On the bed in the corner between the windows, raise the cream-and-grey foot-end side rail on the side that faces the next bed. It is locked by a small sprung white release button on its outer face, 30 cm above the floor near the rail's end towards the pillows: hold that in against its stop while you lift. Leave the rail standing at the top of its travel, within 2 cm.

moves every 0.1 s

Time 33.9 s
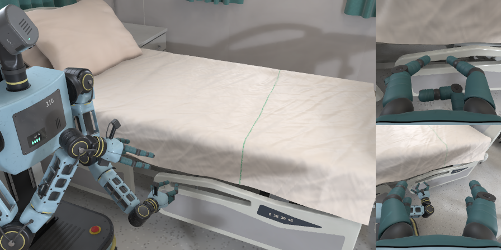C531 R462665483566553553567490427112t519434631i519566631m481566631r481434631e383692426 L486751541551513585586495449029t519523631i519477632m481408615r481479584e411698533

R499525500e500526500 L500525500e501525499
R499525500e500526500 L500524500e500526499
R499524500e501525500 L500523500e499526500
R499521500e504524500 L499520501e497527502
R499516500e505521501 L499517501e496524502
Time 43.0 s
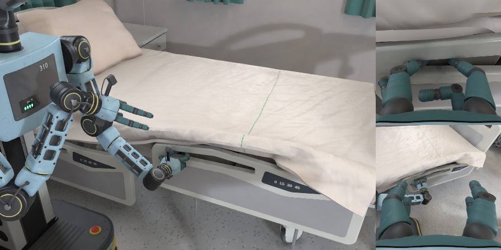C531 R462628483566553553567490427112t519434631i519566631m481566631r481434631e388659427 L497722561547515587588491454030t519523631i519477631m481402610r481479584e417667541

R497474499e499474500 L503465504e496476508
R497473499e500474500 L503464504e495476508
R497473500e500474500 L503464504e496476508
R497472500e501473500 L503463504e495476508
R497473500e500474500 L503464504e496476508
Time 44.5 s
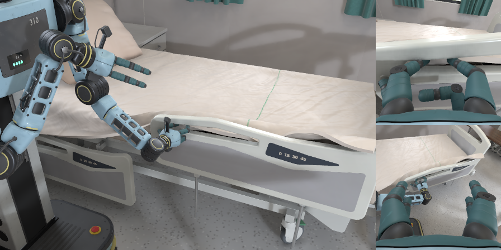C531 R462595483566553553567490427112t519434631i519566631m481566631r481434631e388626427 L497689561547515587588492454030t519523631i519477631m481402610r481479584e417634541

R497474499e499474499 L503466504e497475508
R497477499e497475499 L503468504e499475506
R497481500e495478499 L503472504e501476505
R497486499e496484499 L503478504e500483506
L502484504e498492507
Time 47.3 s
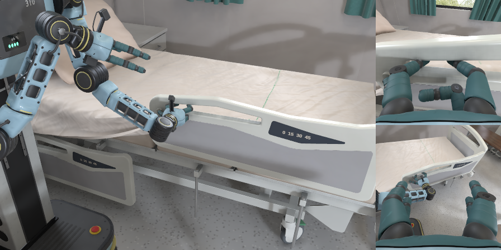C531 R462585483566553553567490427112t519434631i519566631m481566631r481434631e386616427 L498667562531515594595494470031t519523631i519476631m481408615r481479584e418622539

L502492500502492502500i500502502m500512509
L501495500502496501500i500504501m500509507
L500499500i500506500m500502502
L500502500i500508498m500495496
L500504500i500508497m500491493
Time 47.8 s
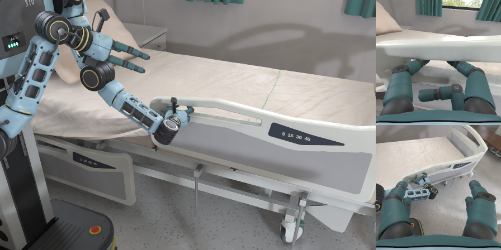C531 R462585483566553553567490427112t519434631i519566631m481566631r481434631e386616427 L498669562525514596597494475030t519522631i519476632m481414620r481479584e425619536

L500504499i500506497m500488490
Li500505497
L500504499i500504497m500496496
Li500501498m500501501
Li500498500m500503502
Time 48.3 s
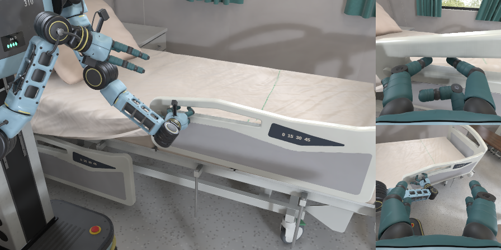C531 R462585483566553553567490427112t519434631i519566631m481566631r481434631e386616427 L499671562525513596597495475025t519522631i519481629m481406613r481479584e429618535

Li500496501
Li500497502m500502501
hold
Li500499501
hold
L499499500m500498499
hold
L498498499
hold
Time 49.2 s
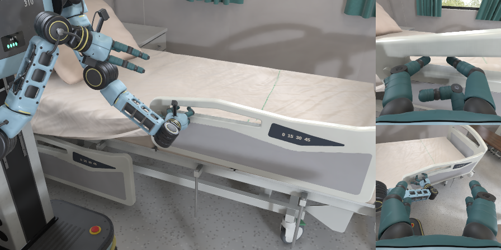C531 R462585483566553553567490427112t519434631i519566631m481566631r481434631e386616427 L499671562525513596597495475029t519522631i519478631m481408615r481479584e429618535

hold
hold
hold
L497499494t500518500i500482500m500545517r500535541
L494498486t500530500i500470500m500539516r500571547
L490498476500502500500t500538500i500461500m500520510r500574540
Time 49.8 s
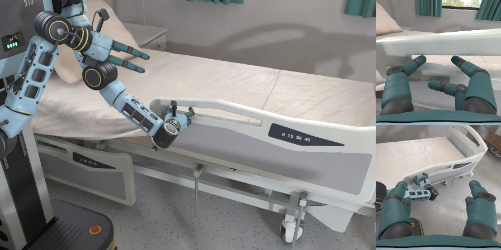C531 R462585483566553553567490427112t519434631i519566631m481566631r481434631e386616427 L498671560525513596597495475058t519538632i519464632m481435630r481501618e428618534

L488498469500505500500t500525500i500471499m500499501r500562513
L488499465501509500500t500515499i500482499r500555500
L487500458501513500500r500532494e481504493
L487499454501516499500r500512497e482505498
L488499454501517499500t500501500r500501500e486504501
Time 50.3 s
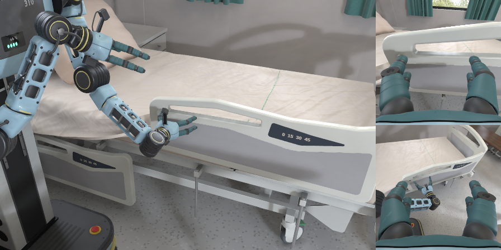C531 R462585483566553553567490427112t519434631i519566631m481566631r481434631e386616427 L493670544539513591592496462112t519566631i519434631m481434630r481570630e421619530

L490499462501515499500r500497502e490503500
L492500472501511500500r500497501e493502500
L496500484500507500500e497501500
L498500493e499500500
hold
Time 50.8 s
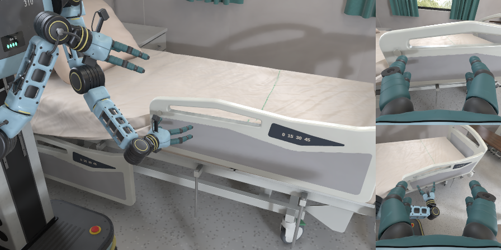C531 R461585483566553553567490427112t519434631i519566631m481566631r481434631e386616427 L490670532552512584585496448112t519566631i519434631m481434630r481566631e418620530

hold
L499499500
hold
hold
hold
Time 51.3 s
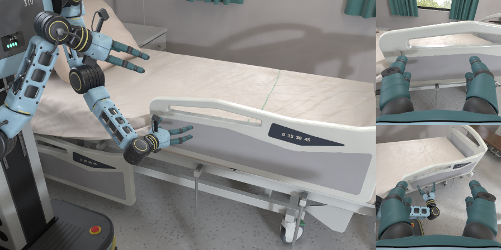C531 R461585483566553553567490427112t519434631i519566631m481566631r481434631e386615427 L490670532552512584585495448112t519566631i519434631m481434630r481566631e418620530

hold
hold
hold
hold
hold
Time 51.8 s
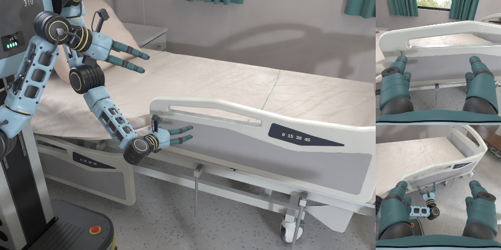C531 R461585483566553553567490427112t519434631i519566631m481566631r481434631e386615427 L490670532552512584585495448112t519566631i519434631m481434630r481566631e418620530

done
